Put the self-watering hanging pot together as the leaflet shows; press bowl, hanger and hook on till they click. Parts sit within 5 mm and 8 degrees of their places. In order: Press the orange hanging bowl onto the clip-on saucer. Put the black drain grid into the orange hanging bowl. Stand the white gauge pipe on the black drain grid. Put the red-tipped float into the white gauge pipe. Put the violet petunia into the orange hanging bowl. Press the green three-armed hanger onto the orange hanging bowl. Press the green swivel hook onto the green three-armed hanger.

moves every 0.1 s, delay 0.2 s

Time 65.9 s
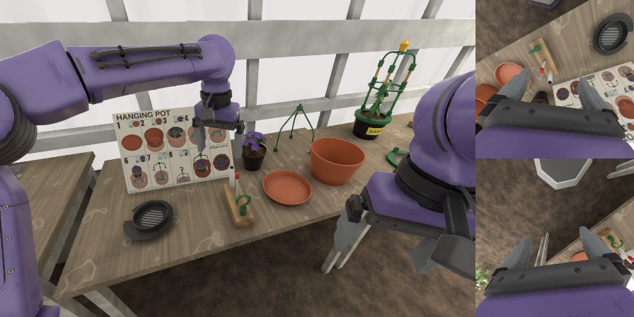C537 R550572285500600500404500529094e610531229 L486575355500600500405500530094e429523294 E517537

hold
R500498500 L500498500
R500494500e500495500 L500494500e500495500
R500489500e500489500 L500489500e500489500
R500482500e500482500 L500482500e500481500
R500476500e500476500 L500476500e500476500
R500470500e499472499 L500470500e501472499
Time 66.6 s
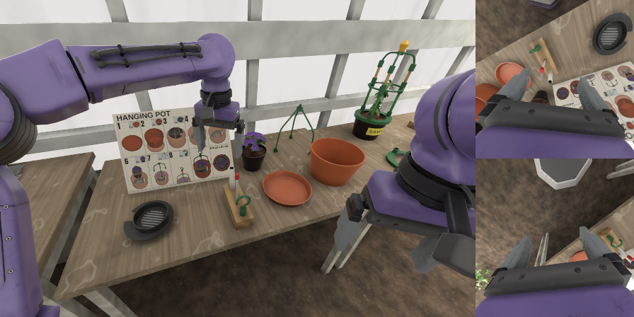C537 R550572285500600500404500529094e610530229 L486575355500600500405500530094e429522294 E517537

R500468500e499470499 L500468500e501471499
R500468499e499470499 L500468499e501471499
R500470499e499471500 L500470499e500472500
R500472500e500472500 L500471500e500472500
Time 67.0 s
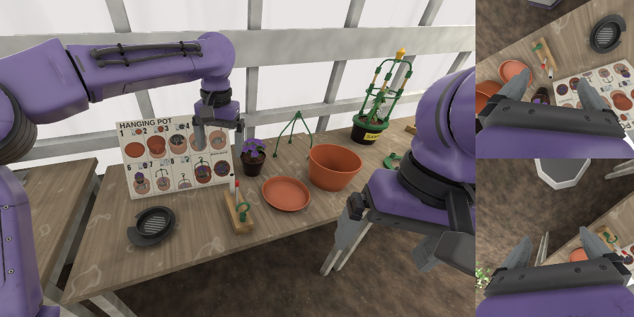C537 R550571286499600500404499530094e610529228 L486574355500600500405500530094e429521293 E517537

R500472500e500472500 L500472500e500472500
R500472500e500472500 L500472500e500472500
R500471500e500472500 L500471500e500472500
R500473500e500472500 L500473500e500472500
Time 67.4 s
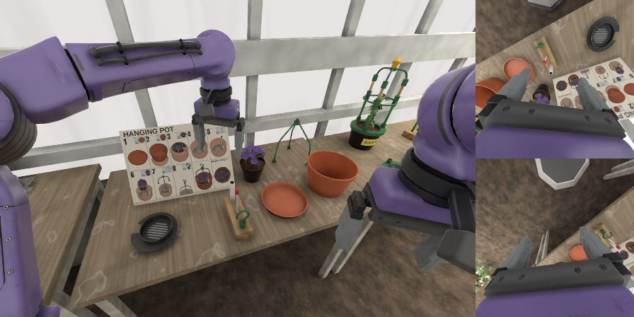C537 R550571285500600500404500529094e610529228 L486573355500600500405500530094e429521293 E517537

R500473500e500472500 L500473500e500472500
R500473500e500472500 L500473500e500472500
R500472500e500472500 L500472500e500472500
R500472500e500472500 L500472500e500472500
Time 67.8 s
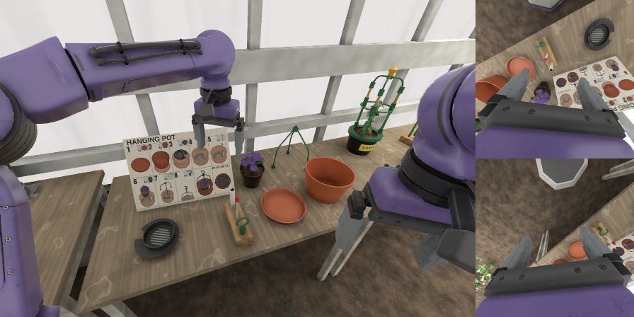C537 R550571286500600500404500530094e609529228 L486573355500600500405500530094e429521293 E517537

R500472500e500472500 L500472500e500472500
R500472500e500472500 L500472500e500472500
R500472500e500472500 L500472500e500472500
R500472500e500472500 L500472500e500472500
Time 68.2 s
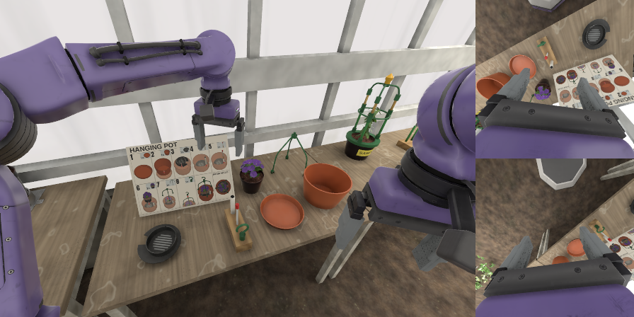C537 R550571286500600500404500529094e609529228 L486573355500600500405500530094e429521293 E517537

R500473499e500473500 L500473500e499472500
R500476499e501474501 L500476500e498473501
R500481500e502478502 L500481500e498476501
R500488500e502485502 L500488500e498483501
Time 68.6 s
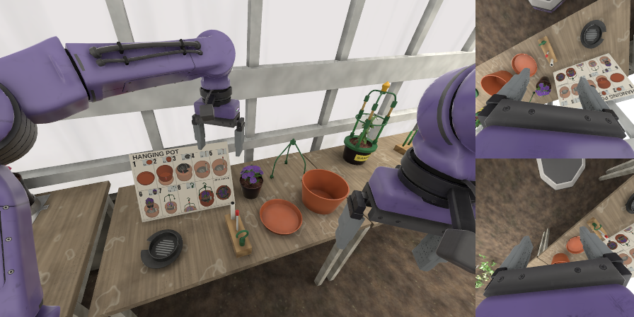C537 R550571285500600500404500529094e610529228 L486573355500600500405500530094e429521293 E517537

hold
hold
hold
hold
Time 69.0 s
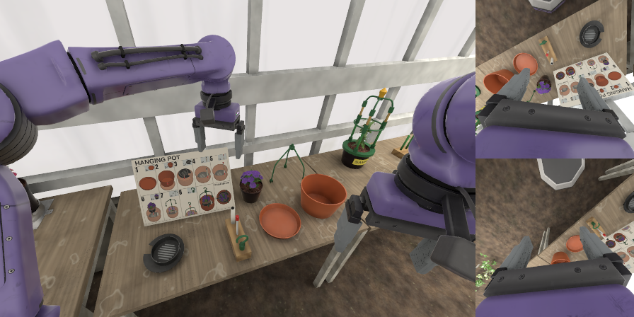C537 R550573285500600500404500529094e610531229 L486575355500600500405500530094e429523294 E517537

B502500498
B509500490
R500499501 L500499500 B520500477
R502500503 L502501503 B532499464
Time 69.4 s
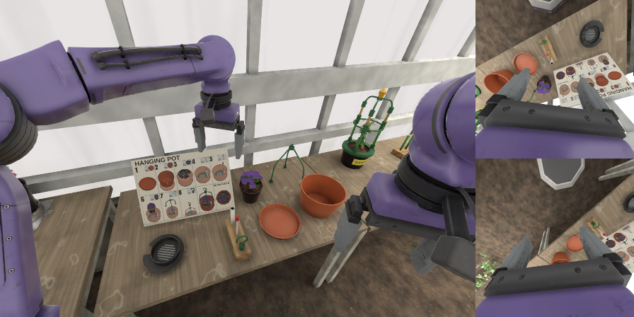C537 R550572286500600500404500529094e611531230 L486575355500600500405500530094e429523295 E517537

L504502505 B542498453
B550498445
B557497439
R501500499 L502499500 B562496432
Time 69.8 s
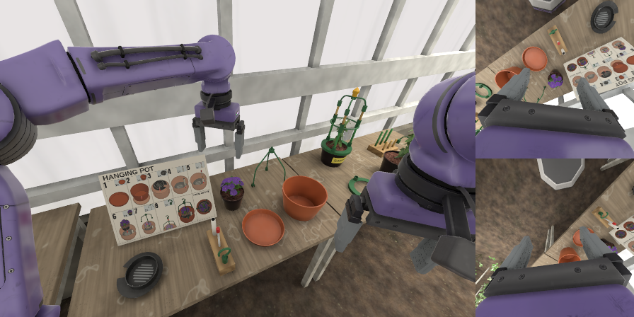C537 R550572285500600500404500530094e611531229 L487575355500600500405500530094e429523294 E517537

B565496427
L503500500 B566495428
B566495428
B563496432
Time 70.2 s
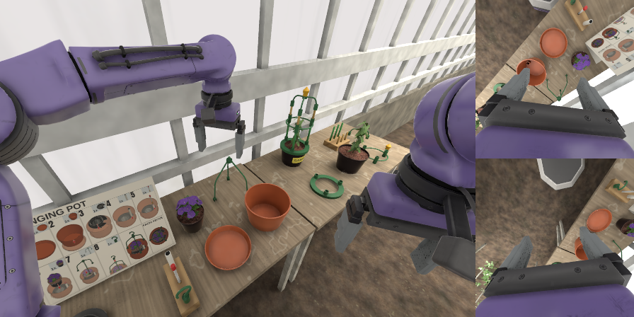C537 R550572285500600500404500530094e611531228 L487575355500600500405500530094e430523294 E517537

B558496438
B551497444
B543498453
L498498497 B534498465
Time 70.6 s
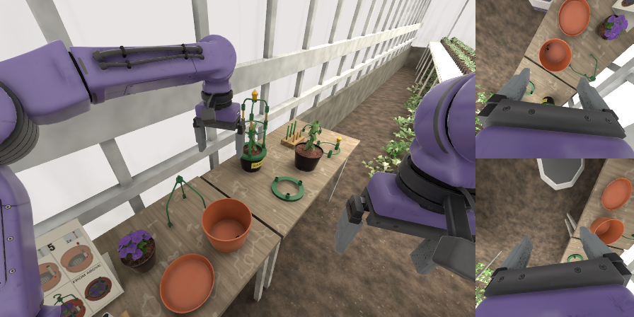C537 R550573285499600500404500529094e610531228 L487575354500600499405500530094e429522293 E517537

B523499475
R498499498 B512499488
L496498496 B503499499
L496498496 B499499508
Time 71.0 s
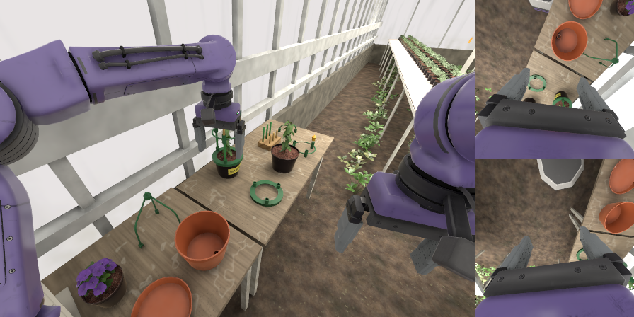C537 R550573285499600500404499529094e609531228 L486575354499600499405500530094e428522293 E517537

B499499517
B500499525
B500499533
R500500503 L500501502 B499499542
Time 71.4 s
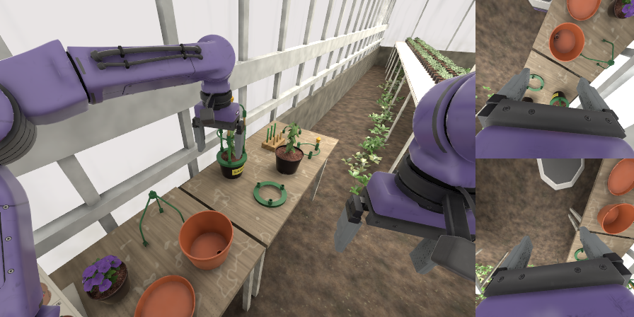C537 R550572286500600500404500529094e610531229 L486575355500600500405500530094e429523294 E517537

L498500500 B499499550
B499499557
R498499499 B500499562
R499500500 L499500500 B500499568
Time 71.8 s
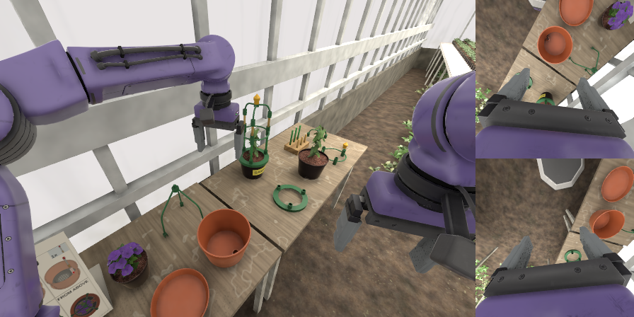C537 R550572286500600500404500529094e610531229 L486575355500600500405500530094e429523294 E517537

B500499573
B499499577
B499499579
B499499581
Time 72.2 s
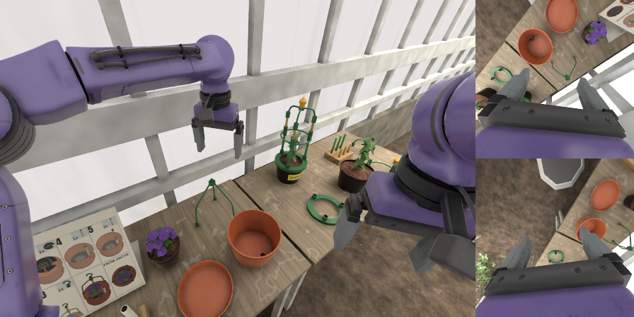C537 R549573286499600500404499529094e609531229 L486575355500600500405500530094e428523293 E517537

L499499499 B500499582
B500499582
B500499582
B500499580
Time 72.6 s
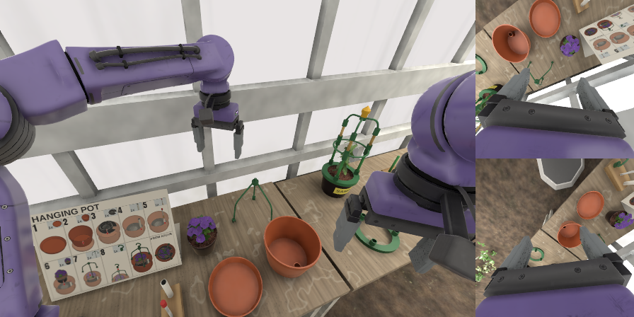C537 R549572286500600500404500529094e610531229 L486575355500600500405500530094e428523293 E517537

B500499577
B500499574
B500499570
B500499564
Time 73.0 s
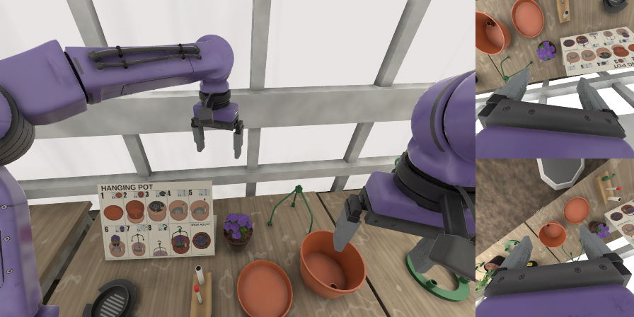C537 R549572286500600500404500529094e610531229 L486575355500600500405500530094e428523293 E517537

B500499558
B500499552
L501500499 B500499545
B500499537
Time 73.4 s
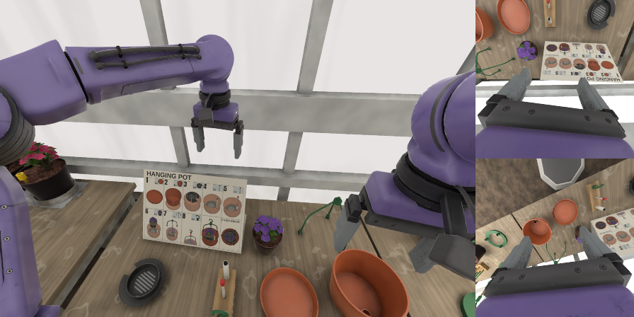C537 R549572286500600500404500529094e610531229 L486575355500600500405500530094e428523293 E517537

L502500500 B501499528
B501499520
R502500500 B501499512
L502500500
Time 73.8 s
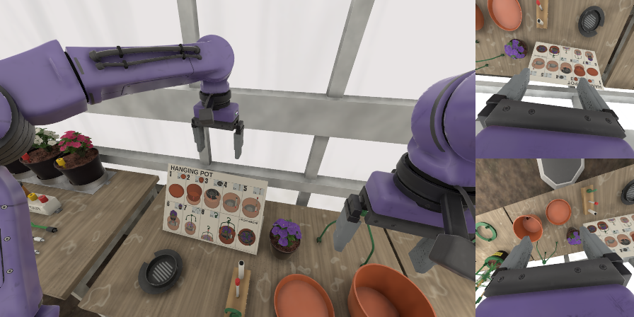C537 R549572286500600500404500529094e610531229 L486575355500600500405500530094e429523294 E517537

R501500499
hold
hold
hold
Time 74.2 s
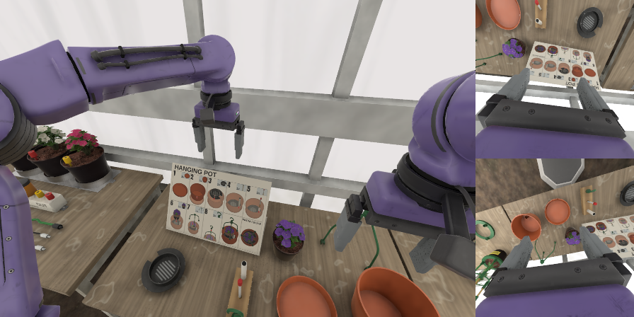C537 R550572286500600500404500529094e610531229 L486575355500600500405500530094e429523294 E517537

hold
B500500500 E494504
E473517
E443537
E416554
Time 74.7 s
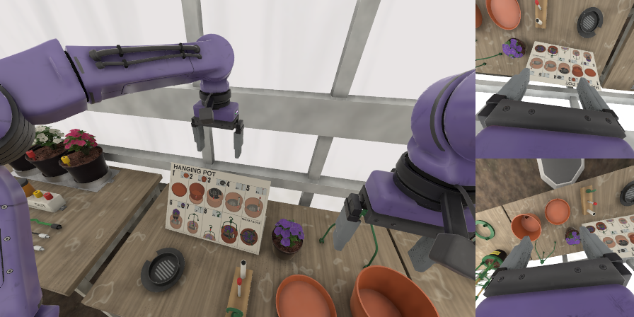C538 R548572287500600500404500527094e610531232 L482575354500600500404500527094e427522292 E515538

E407560
E420551
hold
hold
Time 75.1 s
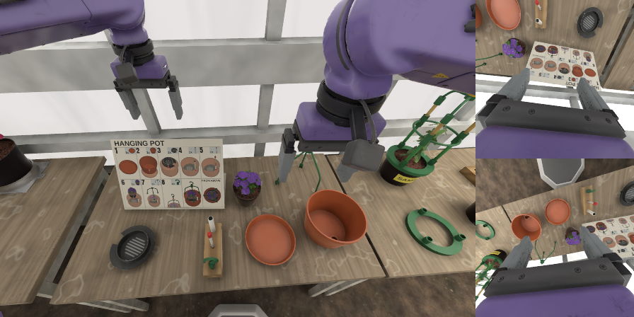C551 R524567303500600500400500491094e601526274 L439570343500600500400500491094e409517265 E495551

hold
hold
hold
hold
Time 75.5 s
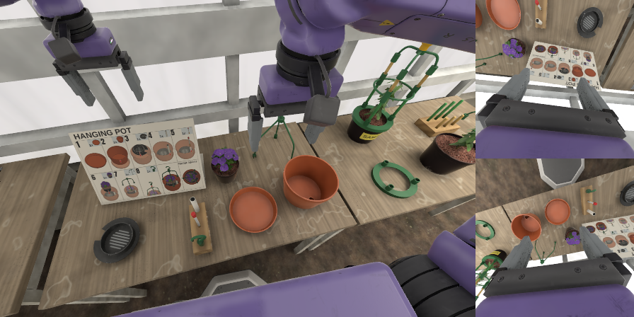C554 R517566306500600500401500483094e597525283 L430569339500600500401500483094e406516258 E490554

hold
R507508503500500500460 L510506495500503500460
R514516508500500501460 L521512490500505500460
R525528514500499501460 L536521483500509500460
R533537518500499502481 L547527478500512500460
R539544521499499502500e533541501 L554533475500514500467e504498500
